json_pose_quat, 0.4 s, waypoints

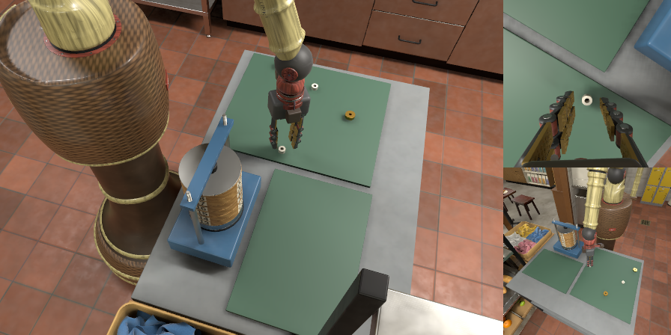R 503 -211 71, -1 0 -100, -99 -13 1, 40. Base. Camera 329 -854 959, 7 54 -84, 99 -13 0
{"arm": {"position": [0.503, -0.211, 0.071], "rotation": [0.003, 0.750, -0.661, -0.003], "gripper": 0.040}, "base": [0.000, 0.000, 0.000]}

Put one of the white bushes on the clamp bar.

{"arm": {"position": [0.505, -0.208, 0.067], "rotation": [0.002, 0.753, -0.658, 0.001]}}
